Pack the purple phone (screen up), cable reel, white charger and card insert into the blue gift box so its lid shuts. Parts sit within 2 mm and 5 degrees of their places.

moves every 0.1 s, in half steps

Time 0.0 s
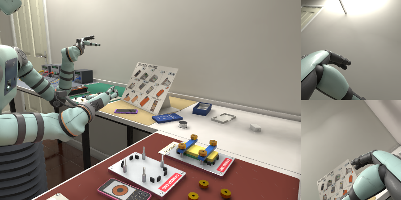C516 R453545432476495597594474522081t513490603i518589604m503590605e392539335 L417502574585489552551544426081t513510603i518411604m503411605e364585547

R497496501 L497498501
E491501
E468503
E435507
E402511
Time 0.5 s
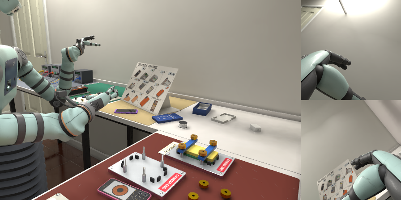C516 R453545432476495597594475522081t513490603i518589604m503590605e392539335 L417502574585489552551544426081t513510603i518411604m503411605e364585547

E377513
E364514
E365514
E380513
E407510
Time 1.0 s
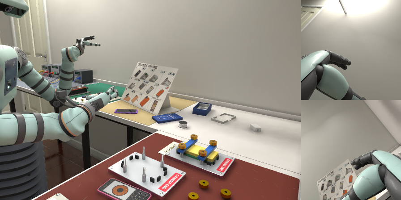C516 R453545432476495597594475522081t513490603i518589604m503590605e392539335 L417502574585489552551544426081t513510603i518411604m503411605e364585547

E442506
hold
hold
hold
hold
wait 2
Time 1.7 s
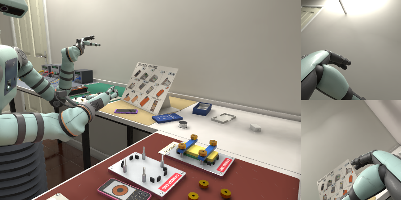C516 R453545432476495597594475522081t513490603i518589604m503590605e392539335 L417502574585489552551544426081t513510603i518411604m503411605e364585547

L496496502
R496488502e503488501 L495488502e497490503
R494472501e504468500 L494472501e493474503
R494456501499500498500e504450500 L491456500501500497500e488456503
R494446501e504442500 L491448500e490448502
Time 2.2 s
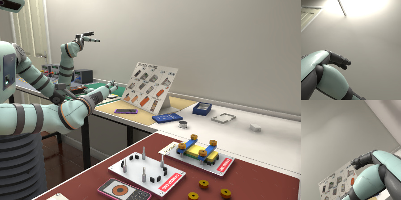C516 R453538432476496597594474522081t513490603i518589604m503590605e392532335 L416495573584488552552544426081t513510603i518411604m503411605e363579548

R496446500e505444502 L496448500e493448503
R498454501500500500500e503454503 L499456503e490450502
R498460501e503460503 L499462503e487456499
R498460501e501460502 L499460503e488456499
R498462501e502460504 L498462501e487456499
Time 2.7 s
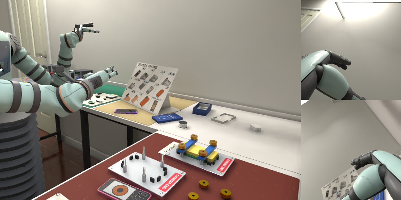C516 R453526432476495597594474522081t513490603i518589604m503590605e392519335 L416483574584488552552544426081t513510603i518411604m503411605e361566548

R496460502e503460503 L498462501e487456500
R496460502e503458503 L499462503498500501500e488456499
R499466503e504462505 L499468503e484460499
R501478502e504472505 L499480503e479470498
R499492503499500503500e503486503 Le488488499
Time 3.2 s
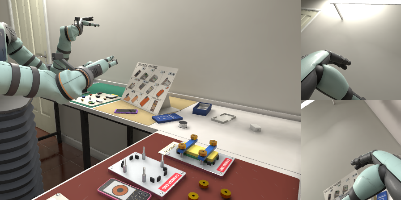C516 R453519432476495597594474522081t513490603i518589604m503590605e393508336 L416475574584488552552543426081t513510603i518411604m503411605e357555547

Re503496501 L499498503501500502500
hold
R498494501 L498496501
hold
R496496495497502499500
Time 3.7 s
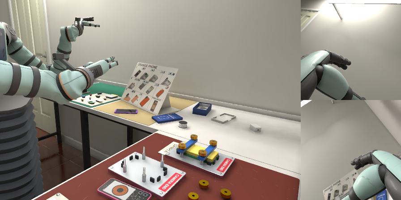C516 R454519432476496597594475522081t513490603i518589604m503590605e393508336 L417476574585489552551544426081t513510603i518411604m503411605e356555547

R495500480492504502500
R497506460485508505500
R498512437477514508500
R496514425472518511500
R494514424470518511500
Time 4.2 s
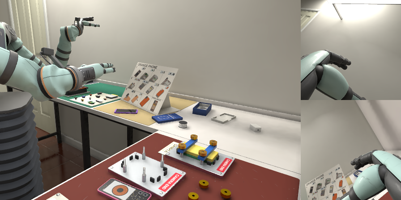C516 R454523417487513598598485515081t513490603i518589604m503590605e387490333 L417476573585489552551544426081t513510603i518411604m503411605e356555548

R495516426470516511500
R498516428467516510500e520358568
R498516428467518510500e515392566
R498514424469520510500
R497514422469520510500 L496496500
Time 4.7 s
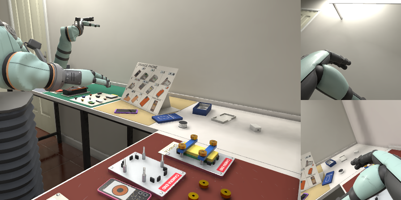C516 R454529398499538592600497502081t513490603i518589604m503590605e389457348 L417476574584489552551544426081t513510603i518411604m503411605e356555548

R497514422468518512500
R497514422468518512500e493466527
R498516424467518510500e485480511
R499516426469518510500e484486503
R499514435474516510500e487490500
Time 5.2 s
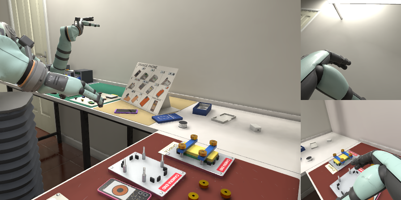C516 R455536374509566575598506483081t513490603i518589604m503590605e387449354 L417476574584489552551544426081t513510603i518411604m503411605e356555548

R498510448477512508500e488496497
R498506461483510506500
R497504475488506503500
R497500488
hold
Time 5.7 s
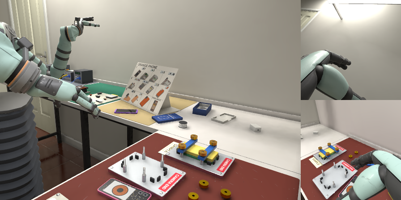C516 R455538366510574567597508476081t513490603i518589604m503590605e385448354 L417476574585489552551544426081t513510603i518411604m503411605e356555548

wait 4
R495492504
hold
R496494502
hold
hold
hold
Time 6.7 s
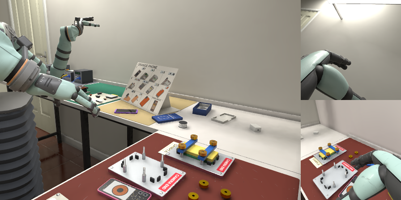C516 R455538366510574567597508476081t513490603i518589604m503590605e385447354 L417476574584489552551544426081t513510603i518411604m503411605e356555548

B502498504
B507493513
B513488524
B519483533
B525479542
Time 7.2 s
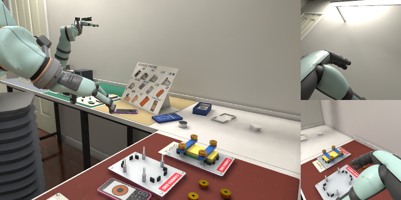C516 R466537372506574567598507483081t513490603i518589604m503590605e398447356 L414475577581489558556544430081t513510603i518411604m503411605e357555546

B529475551
B533472558
B537469565
B541466570
B543464574
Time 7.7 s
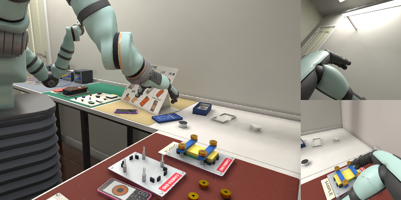C516 R506537398491574567600508506081t513490603i518589604m503590605e443447367 L409475585566489575571544445081t513510603i518411604m503411605e359555543

B545463577
B546462579
B546462579
B545463578
B544464575
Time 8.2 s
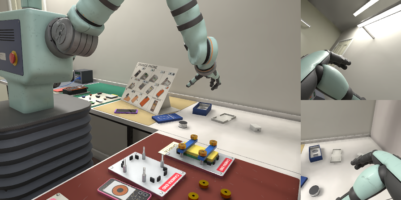C516 R547538445471574561593508535081t513490603i518589604m503590605e496447396 L399475595541489591584544468081t513510603i518411604m503411605e363555539

B542466571
R494494499500502500500 B539468566
B535471561
R494496498 B530475553
B525478544
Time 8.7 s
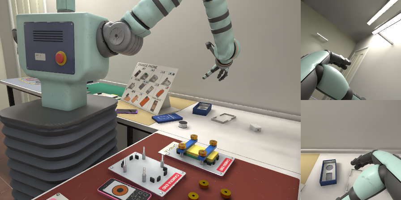C516 R569538491457574552583508556081t513490603i518589604m503590605e530447431 L389476600517489598589544489081t513510603i518411604m503411605e367555538

B520482536
B515487527
B509492516
B503496506
hold
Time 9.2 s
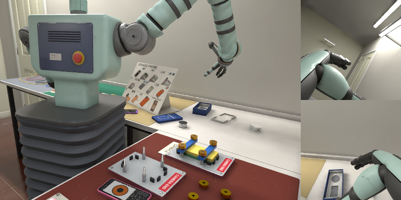C516 R573538508453574548577508563081t513490603i518589604m503590605e541447445 L384476602509489599590544497081t513510603i518411604m503411605e369555537

hold
hold
hold
hold
hold
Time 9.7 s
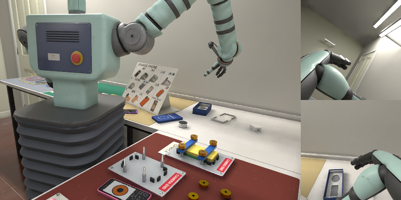C516 R573538507453574548577508563081t513490603i518589604m503590605e541447444 L384476601509489599590544497081t513510603i518411604m503411605e369555537

hold
hold
hold
hold
Ri499500500m500494500
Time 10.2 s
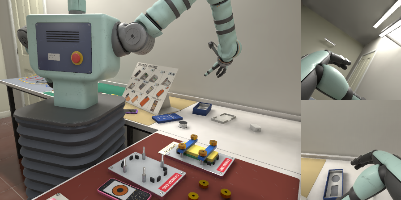C516 R573538507453574549577508563081t513490603i518589604m503590605e541447444 L384476601509489599590544497081t513510603i518411604m503411605e369555537

Ri498500500m500472495
Ri496500500m501453477
Ri496500500m502455463
Rm502473465
hold
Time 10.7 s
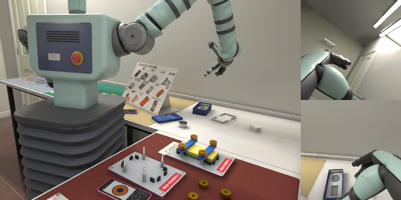C516 R573538507453574549577508563061t513490603i514588604m505538573e541447444 L384476601509489599590544497081t513510603i518411604m503411605e369555537

hold
Rm500500495
R499500497t500502501i500497501
R507512495495504497500t500508501i500492501
R521530491489508494500t500511501i500488501
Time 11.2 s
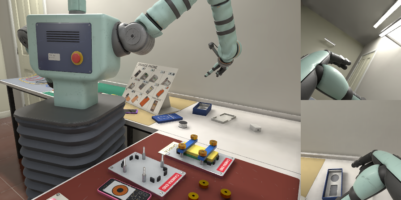C516 R573539507453574548578508562059t513490603i513586605m505537563e542448444 L384476601509489599590544497081t513510603i518411604m503411605e369555537

R535548485483510489500t500512501i500489500
R549562481478514486500
R557564474476518485500t500506499i500494499
R561558472475518484500t500504498i500497499
R566546468475518484500t500507499i500495500
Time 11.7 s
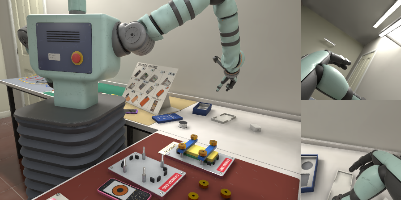C516 R588556501469588537587510549036t513505605i513571605m505537563e549459442 L384476601509489599590544497081t513510603i518411604m503411605e369555537

R571532462476518482500t500499500i500499500e523546471
R572524455474518481500t500509500i500488499m500500499e520548463
R569522453475518484500t500501500i500498500m500499500
R564530451475518484500t500504500
R558540448473518483500
